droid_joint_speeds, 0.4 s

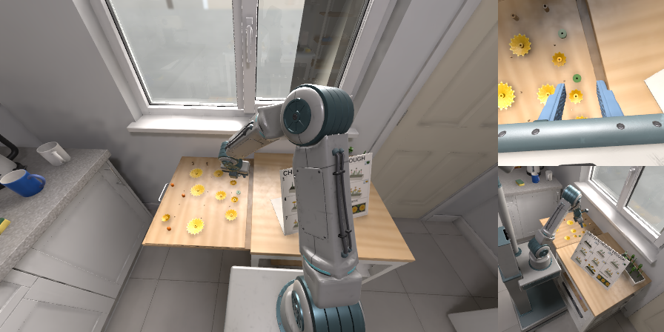R joints -8 33 29 112 -62 35 92, 544 227 156, 39 -7 -92, -17 -99 0, 42. Torso joints 535. Base. Head 3 46. Camera 4 154 768, 70 3 -72, 5 -100 0

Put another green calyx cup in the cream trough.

[-0.52, 0.52, -0.46, -0.31, -0.33, 0.13, 1.06, 0.62, 0.000, 0.000, 0.000, 0.000, 0.00, 0.00]
